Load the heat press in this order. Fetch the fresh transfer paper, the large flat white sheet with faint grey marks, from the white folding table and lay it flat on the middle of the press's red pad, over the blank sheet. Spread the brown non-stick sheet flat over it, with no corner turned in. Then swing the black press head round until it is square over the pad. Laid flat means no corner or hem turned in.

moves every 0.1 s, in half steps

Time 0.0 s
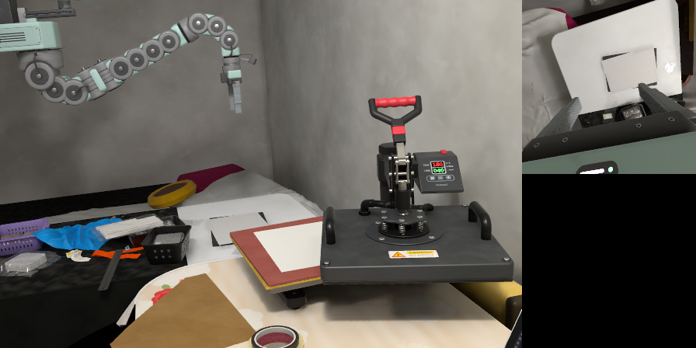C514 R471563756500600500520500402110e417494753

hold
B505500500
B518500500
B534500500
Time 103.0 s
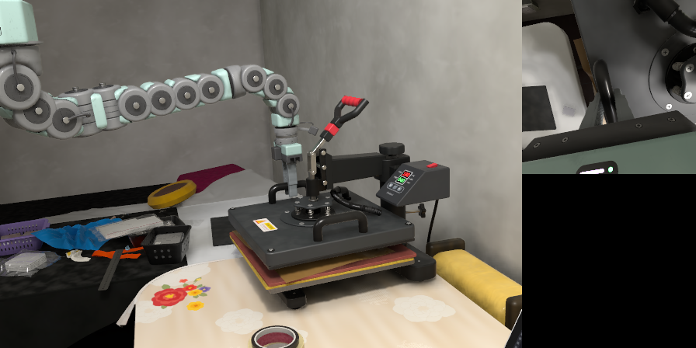C514 R513611627501600498528498404021e461528610

R504500511503504500500
hold
hold
hold
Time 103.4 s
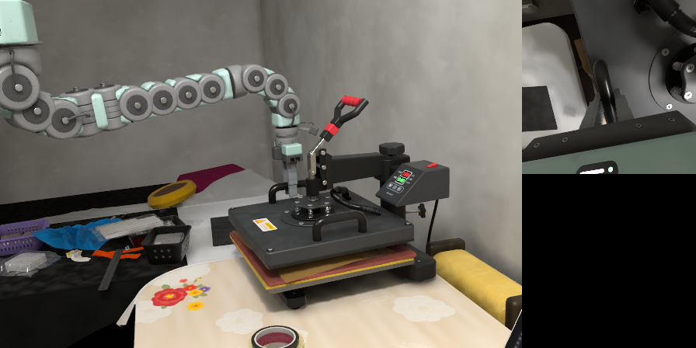C514 R513611627501600498528498404021e462527610

R500500503501502498490
R500500500501502498538
R498500499
hold
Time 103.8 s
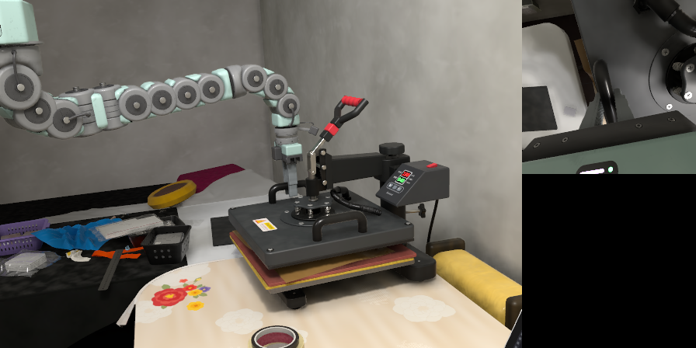C514 R513611627501600499528498404021e461528610

hold
hold
hold
hold
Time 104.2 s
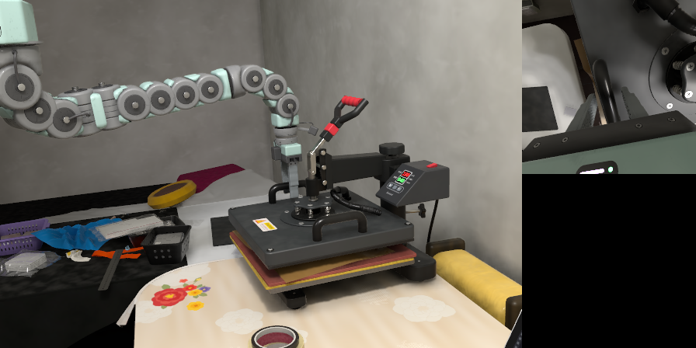C514 R513611627501600499528499404048e460528611

hold
hold
hold
R500498500
R500484500
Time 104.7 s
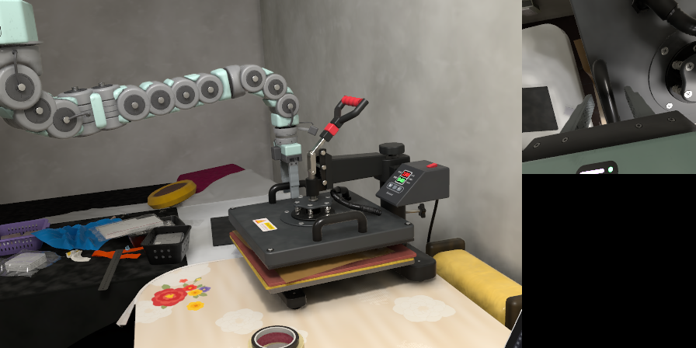C514 R513610627501600499527499404059e460527611

R500468500
R502448501
R499434502
R499428502
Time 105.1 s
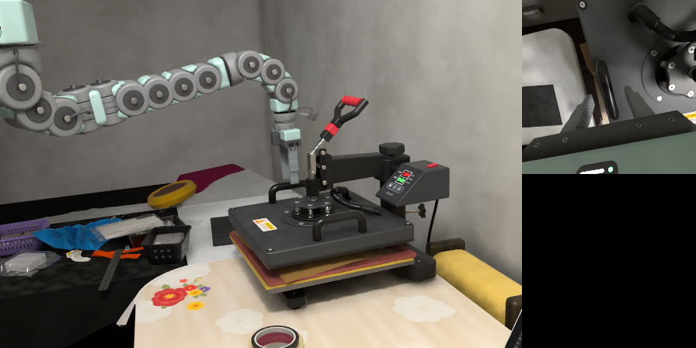C514 R513600627502600499527499404059e460521611

R496432502
R498444499
R500456500
R498476499
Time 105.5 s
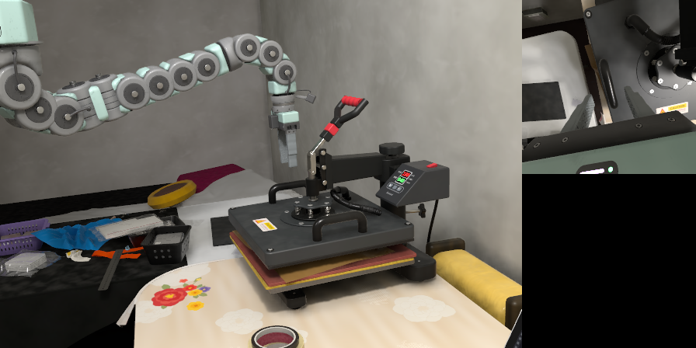C514 R513587628502600499528499404059e459513611

hold
hold
hold
hold
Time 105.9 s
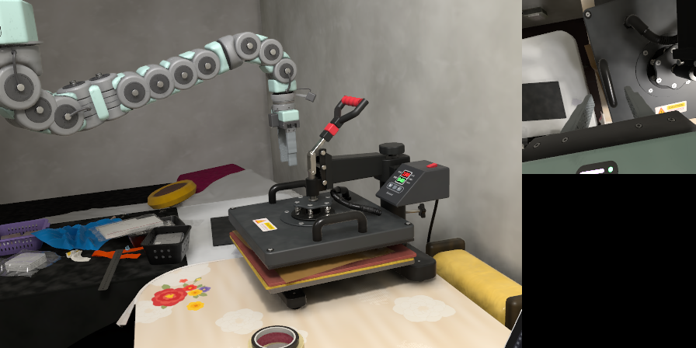C514 R513587627502600499527499404059e460512610

hold
hold
hold
hold
